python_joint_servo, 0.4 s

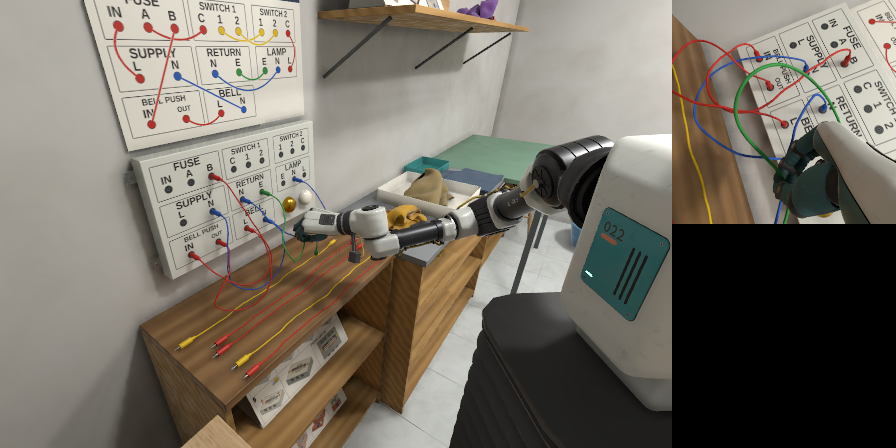R joints -14 52 103 -23 -34 49, 483 -516 925, 45 -53 -72, 87 7 49, 0, tips 13 42 123, 20 47 117, 5 44 113, -10 40 66, -21 39 60. Torso joints 339. Base. Camera 423 307 1404, -4 -88 -47, -100 4 0
arm.servo_j([-0.237, 0.908, 1.799, -0.395, -0.601, 0.849])
arm.gripper.move(0.000)
arm.move_thumb(0.013, 0.042, 0.123)
arm.move_index(0.020, 0.047, 0.117)
arm.move_middle(0.005, 0.044, 0.113)
arm.move_ring(-0.010, 0.040, 0.066)
arm.move_little(-0.021, 0.039, 0.060)
torso.move(0.339)
base.move(0.000, 0.000, 0.000)

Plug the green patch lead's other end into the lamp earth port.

arm.servo_j([-0.240, 0.921, 1.809, -0.388, -0.611, 0.855])
arm.move_thumb(0.018, 0.054, 0.118)
arm.move_index(0.020, 0.038, 0.112)
arm.move_middle(0.005, 0.040, 0.110)
arm.move_ring(-0.010, 0.041, 0.066)
arm.move_little(-0.021, 0.039, 0.059)
